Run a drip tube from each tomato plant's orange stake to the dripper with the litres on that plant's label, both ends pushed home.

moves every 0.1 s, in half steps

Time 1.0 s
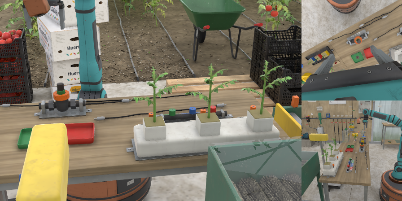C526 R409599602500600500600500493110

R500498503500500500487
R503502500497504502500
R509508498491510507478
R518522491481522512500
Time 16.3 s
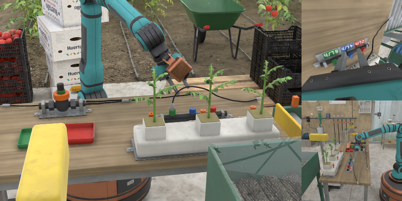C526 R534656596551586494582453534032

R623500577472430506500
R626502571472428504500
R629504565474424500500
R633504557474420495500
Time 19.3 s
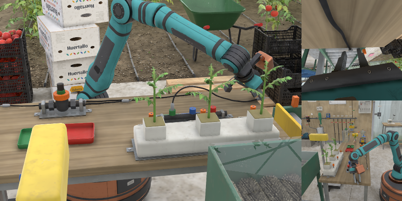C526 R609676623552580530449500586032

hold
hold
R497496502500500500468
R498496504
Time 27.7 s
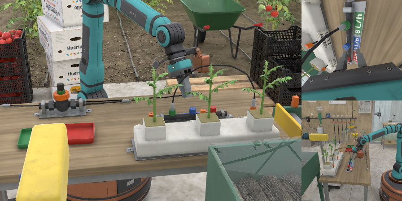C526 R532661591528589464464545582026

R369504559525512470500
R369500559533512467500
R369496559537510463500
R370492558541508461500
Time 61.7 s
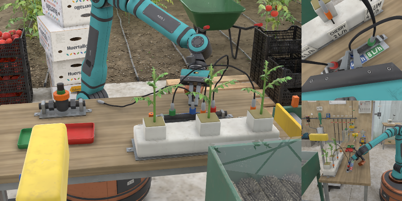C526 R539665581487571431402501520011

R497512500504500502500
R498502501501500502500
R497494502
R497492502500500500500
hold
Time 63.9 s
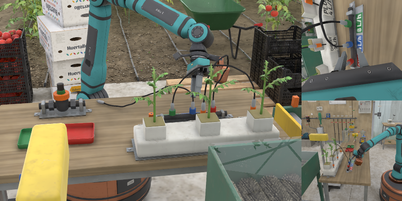C526 R542660592490580441486557581032

R503504513501584436500
R503504513502586438500
R501504512503586439500
R500504513503588442500
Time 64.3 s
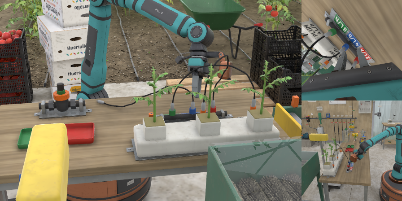C526 R543662593492584447541552575032

R489502516504588444500
R476498521507590447500
R451492528509592453500
R429486535512594460500
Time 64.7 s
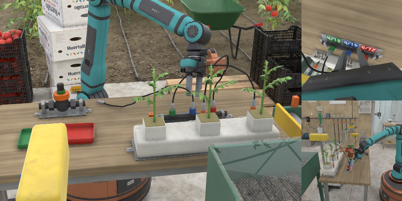C526 R539662596493589454586529541032

R403480542514594469500
R384478547515596473500
R376476548514598479500
R371474549513598485500
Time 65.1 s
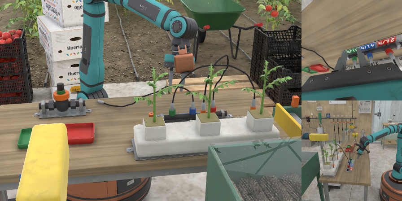C526 R521659603487594468599510488032

R372476547513600490500
R372480544511600494500
R375486534508600501500
R377494527508600507500
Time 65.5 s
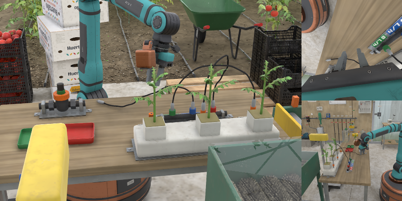C526 R497656611476596487570508429032

R379502518507598515500
R382506511504598522500
R384508507502596529500
R384508507500596533500
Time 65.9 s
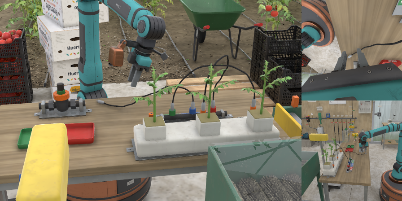C526 R480657612465594505525514404032

R382508505495592536500
R385508506493590541500
R394514504492580542500
R408520503492568539500
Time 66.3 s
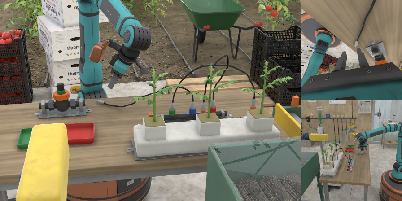C526 R461659613454585524469510405032

R431528503493548531500
R454532503494532522500
R474530502497516512500
R488524501
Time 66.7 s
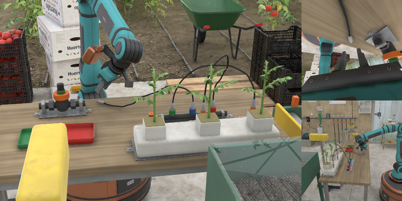C526 R451664613448579533447501415032

hold
R498504501
R498500501500500500500
hold
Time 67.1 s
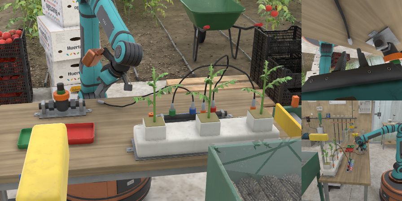C526 R451666613448579533447500415032

hold
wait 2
R500504503
R500512503
R500528503
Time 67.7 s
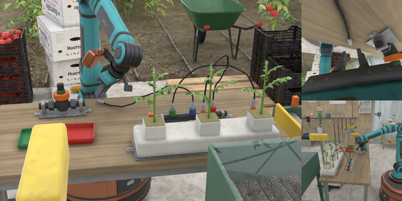C526 R451667613448579533447500415032

R498538501
R498540501
R498534501
R498524501
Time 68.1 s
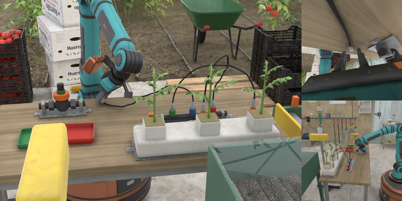C526 R451674613448578533447500415032

R498514501
R498506501
hold
R500500503501500502500
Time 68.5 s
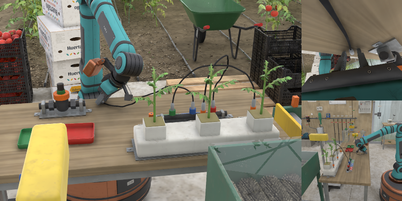C526 R451676613448578533447500415032

R500498503501500502468
hold
hold
hold
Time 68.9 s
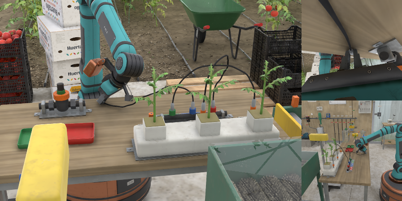C526 R451676613447578534447500415011

R498498501
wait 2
R498490501
R498482501499500498500
R504470492496500495500
R512464480491500489500
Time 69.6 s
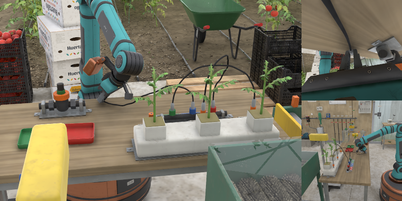C526 R451674613448579533447500415011

R528462458484500479500
R541464435475498468500
R558472412467498457500
R569478393461498449500
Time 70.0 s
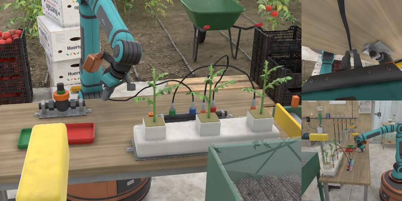C526 R458668603461589523447499415011

R576480383458498446500
R578478379457496445500
R579470380459496443500
R578462381460494445500
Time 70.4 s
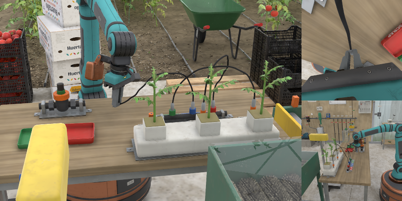C526 R472665582491600500448496415011

R576454386461492447500
R574446387464492447500
R572436394464494444500
R569424396466496443500
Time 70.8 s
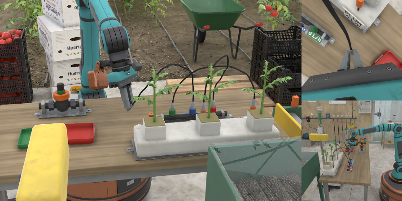C526 R485657563523595480450494414011

R566412403468500439500
R563406408471500439500
R555414417473502442500
R548428428477502447500
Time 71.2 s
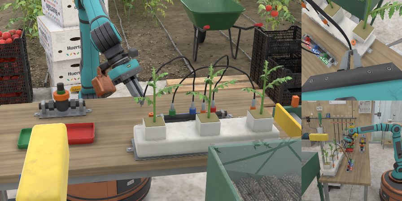C526 R496643547553577465449497414011

R535454447482502458500
R523478464488500471500
R512498483492500483500
R505506494
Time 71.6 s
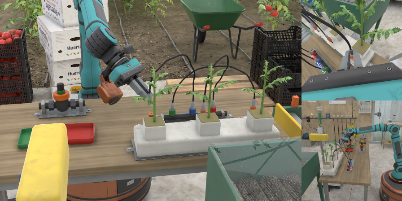C526 R501638539566563459448500415011

R500506500
hold
hold
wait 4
R499502506
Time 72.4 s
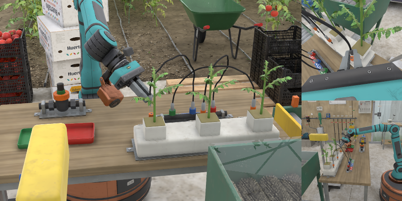C526 R502639539567561459448500415011

R500510510
R503518513
R503522513
R503522510
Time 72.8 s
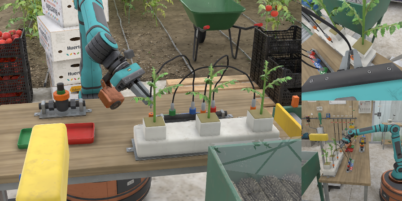C526 R502642540567561459448500415011

R501520507
R499516506
R498516504501500502500
R500514503
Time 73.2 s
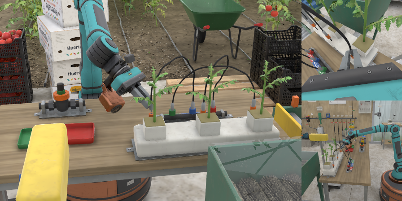C526 R502646541567562459448500415011

R498516501
R498516501501500502500
R498520501502500503500
R500526500
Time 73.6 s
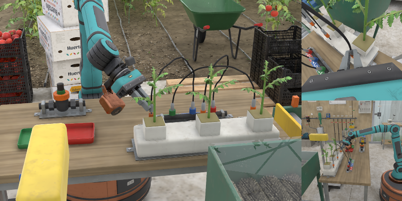C526 R503648541567562459448500415011

R500530500505500506500
R502534499
R502540499506500508500
hold
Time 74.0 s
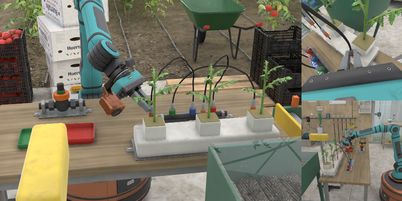C526 R503649541567562458447500415011

hold
R501520502505500506500
R501510502502500503500
R500502503501500502500
R498494501500500500500
R498492501
hold
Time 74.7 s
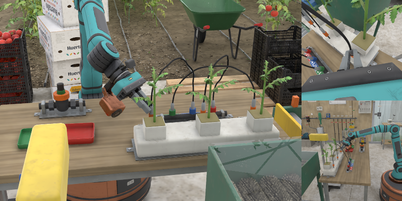C526 R503649541567562459448500415011

hold
R497494502499500498512
R497496502
R492492506
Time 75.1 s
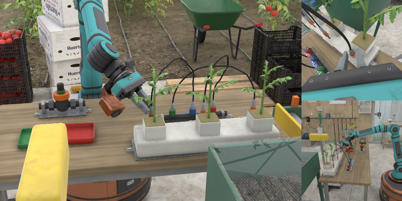C526 R502649541567562459448500415023

R486486511500500500500
R473474521500500503500
R462460532502502506509
R447446549503502513500
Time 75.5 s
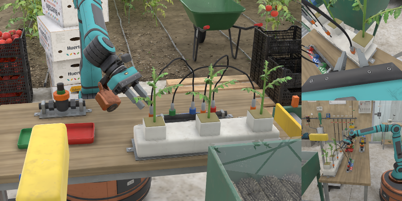C526 R498645544566563459447499415032

R436434565503504520507
R430426580505506529500
R428422586505506536507
R433430580507506538500
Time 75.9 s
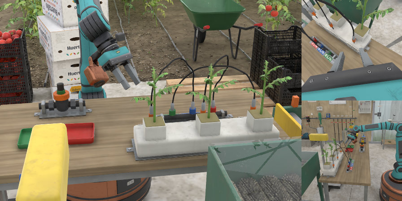C526 R486633557553575459446492416046

R442442565507504535507
R461464541507504525500
R479482519505502516507
R495496504504502505500
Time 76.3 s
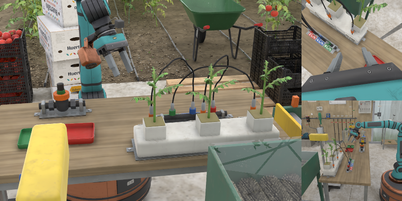C526 R480627564541583461445487417060

R502504496500500497500
hold
R502500499
hold
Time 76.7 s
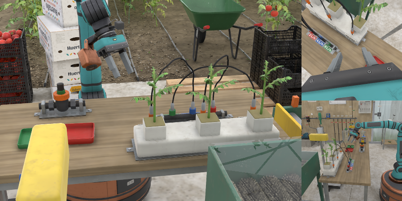C526 R480628563542582461445488417060

hold
hold
hold
hold
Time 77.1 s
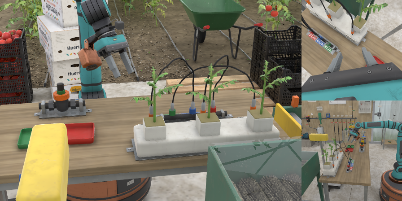C526 R481628563542582461445488417060

hold
hold
hold
hold
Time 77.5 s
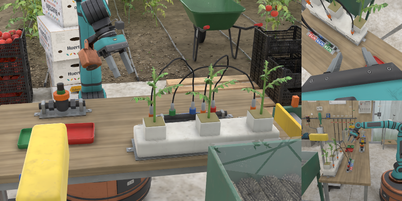C526 R481628563542582461445488417060

done
